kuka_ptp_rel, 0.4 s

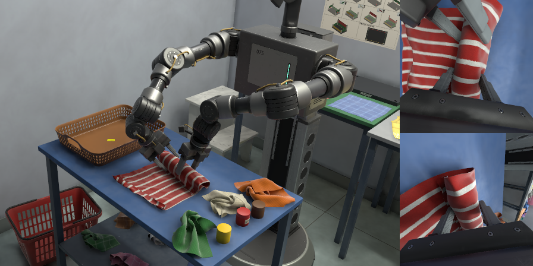R joints 90 3 -136 47 -60 69 62, 549 -126 41, -54 34 -77, -79 11 60, 59. L joints 92 3 -111 86 -52 -3 73, 550 -41 44, 15 -28 -95, -97 14 -20, 59. Torso joints 708. Base. Camera 1591 918 947, -67 -58 -47, -68 73 7

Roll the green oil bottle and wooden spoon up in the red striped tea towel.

R: PTP_REL {A1 0.37, A2 0.23, A3 0.33, A4 0.46, A5 -0.24, A6 -0.35, A7 -0.08}
R: GRIP(73.6)
L: PTP_REL {A1 -0.03, A2 0.31, A3 0.11, A4 0.38, A5 0.27, A6 -0.31, A7 -0.01}
L: GRIP(48.9)
